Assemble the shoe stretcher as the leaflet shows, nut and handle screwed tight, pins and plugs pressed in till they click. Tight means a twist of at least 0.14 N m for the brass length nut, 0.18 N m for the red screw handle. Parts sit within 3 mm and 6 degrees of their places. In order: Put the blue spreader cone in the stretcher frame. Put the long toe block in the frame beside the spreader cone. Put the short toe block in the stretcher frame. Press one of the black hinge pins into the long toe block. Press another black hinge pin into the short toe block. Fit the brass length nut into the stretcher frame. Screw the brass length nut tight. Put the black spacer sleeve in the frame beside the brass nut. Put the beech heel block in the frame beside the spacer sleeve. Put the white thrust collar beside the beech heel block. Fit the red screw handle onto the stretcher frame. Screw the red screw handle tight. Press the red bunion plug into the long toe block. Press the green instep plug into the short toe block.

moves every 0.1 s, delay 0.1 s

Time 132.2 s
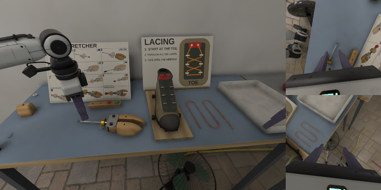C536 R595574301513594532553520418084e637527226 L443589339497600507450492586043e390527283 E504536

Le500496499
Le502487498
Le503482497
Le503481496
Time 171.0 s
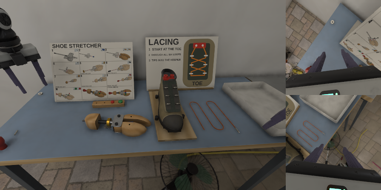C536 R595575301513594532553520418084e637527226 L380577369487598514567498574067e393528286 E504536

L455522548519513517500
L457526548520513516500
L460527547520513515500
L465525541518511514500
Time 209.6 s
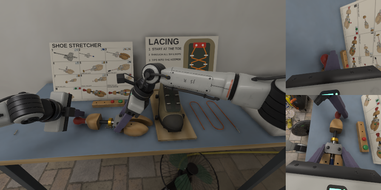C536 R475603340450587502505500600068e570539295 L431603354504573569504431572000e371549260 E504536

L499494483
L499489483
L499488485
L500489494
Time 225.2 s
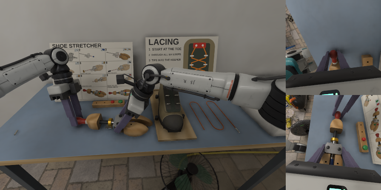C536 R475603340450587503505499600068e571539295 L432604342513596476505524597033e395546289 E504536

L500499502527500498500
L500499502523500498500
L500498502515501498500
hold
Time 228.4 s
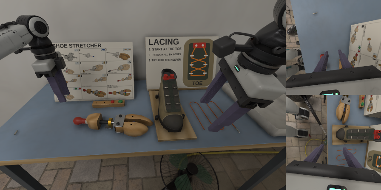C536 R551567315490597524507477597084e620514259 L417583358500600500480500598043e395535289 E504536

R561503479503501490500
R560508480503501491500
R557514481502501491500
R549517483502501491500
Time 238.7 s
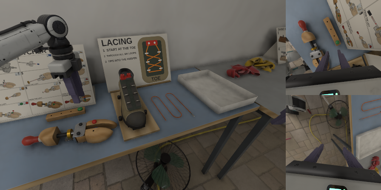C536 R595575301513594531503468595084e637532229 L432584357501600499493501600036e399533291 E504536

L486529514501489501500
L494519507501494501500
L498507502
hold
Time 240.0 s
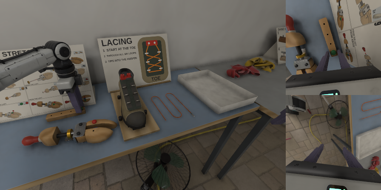C536 R595575301513594531503468595084e637532229 L427602361500600500479500598036e399542292 E504536

hold
hold
hold
L500500500500500500464
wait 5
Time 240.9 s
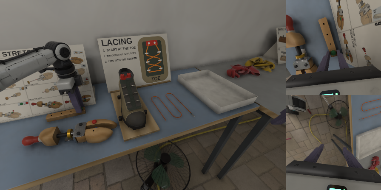C536 R595575301513594531503468595084e637532229 L427602361500600500479500598022e399542292 E504536

hold
hold
L501494500
L501485500
L502475497500502500500e500486500
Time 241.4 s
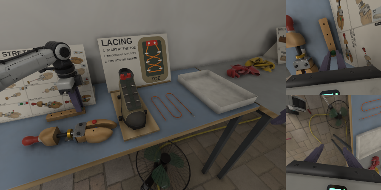C536 R595575301513594531503468595084e637532229 L427602361500600500479500598021e399542292 E504536

L505467493500505500500
L510462488500508500500
L516459481499512500500
L524465472499514500500
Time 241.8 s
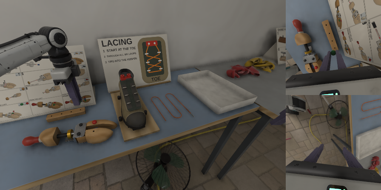C536 R595575301513594531503468595084e637532229 L429589359500600501486499599021e399536291 E504536

L531480462499514500500
L536493455499514500500e490491491
L539499452499514500500e492489492
L538506455499514499500e495498496
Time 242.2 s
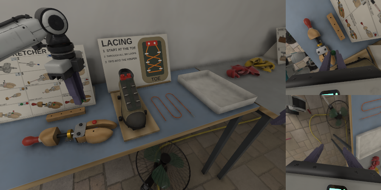C536 R595575301513594531503468595084e637532229 L442578343499600501508499600021e395531288 E504536

L533518461498514499500e498506500
L524525471498510499500
L514524484499506499500
L505518493
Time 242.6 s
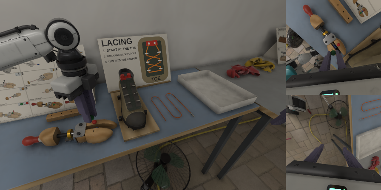C536 R595575301513594531503468595084e637532229 L456584327499600500527500596021e394532287 E504536

L501509498
hold
hold
hold
hold
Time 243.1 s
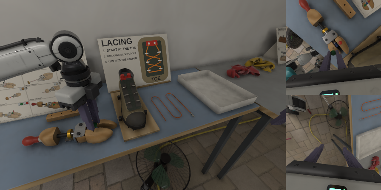C536 R595575301513594531503468595084e637532229 L457589325500600500529500596021e393534287 E504536

L496507502
L492514503
L493515502
L496512501
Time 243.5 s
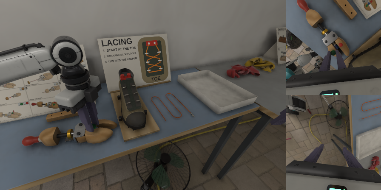C536 R595575301513594531503468595084e637532229 L455593326500600500529500596021e392536287 E504536

L499508501
L500506500
L500504500
hold
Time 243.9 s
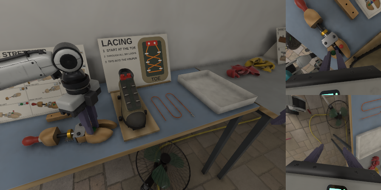C536 R595575301513594531503468595084e637532229 L455596326500600500529500596021e392538286 E504536

L500502500
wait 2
L500506500
L500509500
L500513500
L500515500
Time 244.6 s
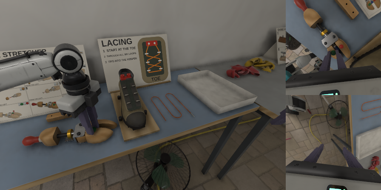C536 R595575301513594532503468595084e637532229 L455596326500600500529500596021e391538286 E504536

L500512500
hold
hold
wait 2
L500506500499500500512
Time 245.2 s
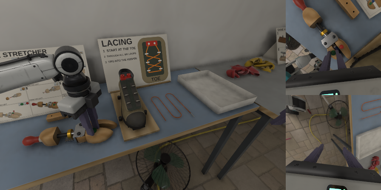C536 R595575301513594532503468595084e637532229 L455597326500600500529500596021e391539286 E504536

L500502500
L500501500500500500500
hold
hold
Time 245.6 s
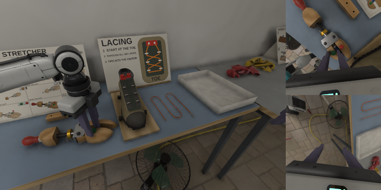C536 R595575301513594531503468595084e637532229 L455597326500600500529500596033e392539286 E504536

hold
hold
L499486499500500500527
L496473498e499486498
L483471495505500501500
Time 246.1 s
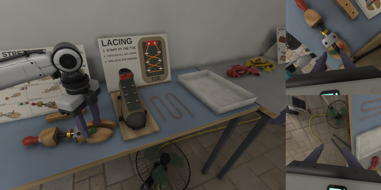C536 R595575301513594531503468595084e637532228 L455593325500600500529500596060e392538286 E504536

L468476490509500503500
L457479485512500503500
L452481483512500503500
L451481483512500503500
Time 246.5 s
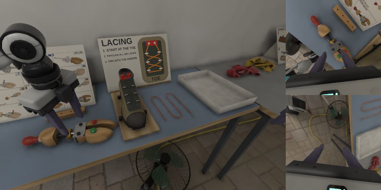C536 R595575301513594531503468595084e637532229 L440583320497599515529487595060e381534275 E504536

L453482484512500504500
L461485487510500503500
L471489490507500502500
L485494495503500502500
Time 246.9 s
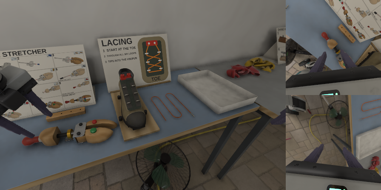C536 R595575301513594531503468595084e637532229 L421576314493595531530472591060e368536254 E504536

hold
L500501501
hold
L500500500500500500500
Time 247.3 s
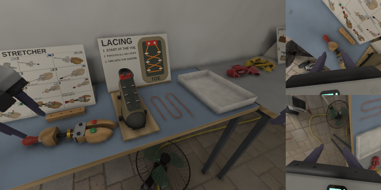C536 R595575301513594531503468595084e637532229 L418575313491594533531471591060e367536249 E504536

hold
hold
hold
hold
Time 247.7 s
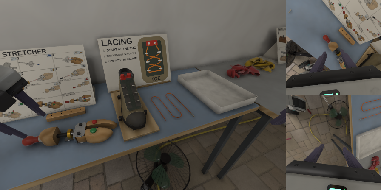C536 R595575301513594531503468595084e637532229 L419575313492594533531471591060e367536249 E504536

hold
hold
hold
hold
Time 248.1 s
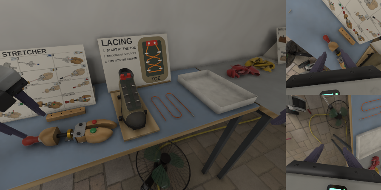C536 R595575301513594531503468595084e637532229 L419575313492594533531471591060e367536249 E504536

done
